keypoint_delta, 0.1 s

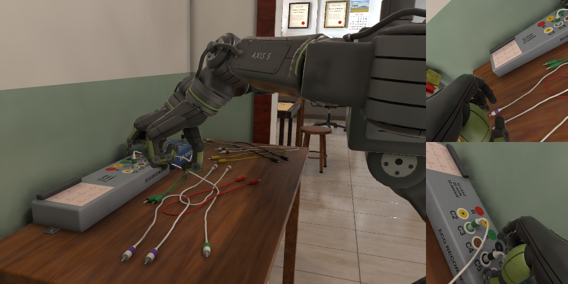R -187 262 959, -20 98 9, -96 -18 -23, 37, tips 15 15 124, 15 90 125, 6 44 74, -10 40 65, -21 38 59. L -67 200 603, 2 100 5, 98 -1 -18, 13, tips 18 -27 106, 18 -67 107, 6 -44 74, -10 -40 66, -21 -39 60. Base. Camera 333, 0 23 97, 100 -1 0

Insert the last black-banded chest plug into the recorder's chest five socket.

R502506501527505506476497495t500473498i500502500m500501502r500500500l500500500 L491543458493500512501500500i501500500m500500500r500500500l500500500 B500500500
